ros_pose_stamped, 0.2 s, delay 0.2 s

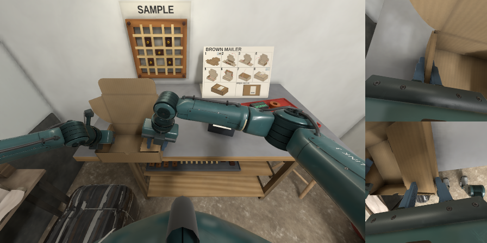R 446 98 926, 9 27 -96, 1 -96 -27, 42. L 522 316 878, 60 0 -80, -1 -100 -1, 9. Base. Head 0 42. Camera 113 0 1350, 74 0 -67, 0 -100 0
right_pose: {position: {x: 0.4456, y: 0.0982, z: 0.9261}, orientation: {x: -0.989, y: 0.000, z: -0.047, w: 0.139}}
right_gripper: {position: 0.0421}
left_pose: {position: {x: 0.5217, y: 0.3158, z: 0.8780}, orientation: {x: -0.949, y: 0.005, z: -0.315, w: 0.004}}
left_gripper: {position: 0.0090}
base: {forward: 0.0000, left: 0.0000, turn_left: 0.000}
head: {pan: -0.001, tilt: 0.735}

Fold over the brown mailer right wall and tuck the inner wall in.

right_pose: {position: {x: 0.4453, y: 0.1017, z: 0.8922}, orientation: {x: -0.999, y: 0.008, z: -0.048, w: 0.024}}
right_gripper: {position: 0.0376}
left_pose: {position: {x: 0.5214, y: 0.3145, z: 0.8781}, orientation: {x: -0.949, y: 0.006, z: -0.314, w: 0.001}}
left_gripper: {position: 0.0000}
base: {forward: 0.0001, left: 0.0000, turn_left: 0.000}
